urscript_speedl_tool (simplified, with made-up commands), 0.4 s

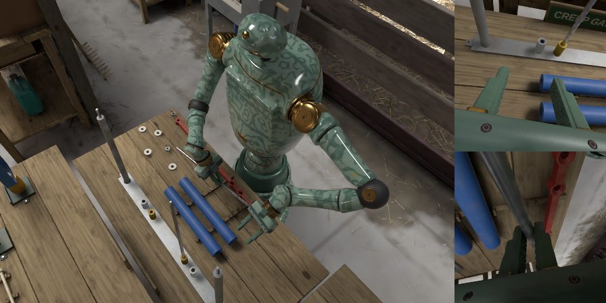R -28 1279 779, 43 87 -23, 64 -12 76, 12. L 70 1216 516, -67 62 -42, -53 0 85, 52. Base. Camera 1443, 0 81 59, 100 -1 0

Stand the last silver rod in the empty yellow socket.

right: speedl(in_tool([-0.021, -0.096, -0.219, 0.25, 0.56, -0.96]), a=5)
right: rq_move(255)
left: speedl(in_tool([0.000, 0.000, 0.000, 0.00, 0.00, 0.00]), a=5)
left: rq_move(136)
set_base([0.000, 0.000, 0.000])
